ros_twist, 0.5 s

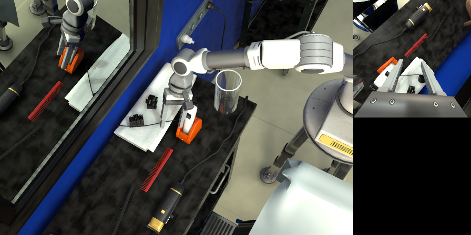R 510 403 177, 1 38 -92, 74 62 27, 50. Camera 156 867 1321, 27 -38 -88, -86 -51 -5

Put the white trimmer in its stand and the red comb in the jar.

twist: {linear: {x: 0.006, y: 0.028, z: -0.092}, angular: {x: 0.00, y: 0.27, z: -0.65}}
gripper: {position: 0.050}
